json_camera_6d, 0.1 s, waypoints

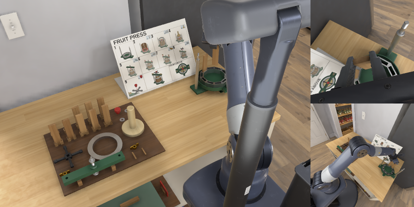R 298 -286 1502, 26 14 96, 95 15 -28, 29. Base. Camera 1041, -4 -73 -68
{"arm": {"position": [0.298, -0.286, 1.502], "rotation": [0.185, -0.979, 0.090, 0.948, 0.153, -0.278], "gripper": 0.029}, "base": [0.000, 0.000, 0.000]}

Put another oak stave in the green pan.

{"arm": {"position": [0.325, -0.279, 1.533], "rotation": [0.288, -0.957, 0.043, 0.909, 0.259, -0.326], "gripper": 0.018}, "base": [0.000, 0.000, 0.000]}
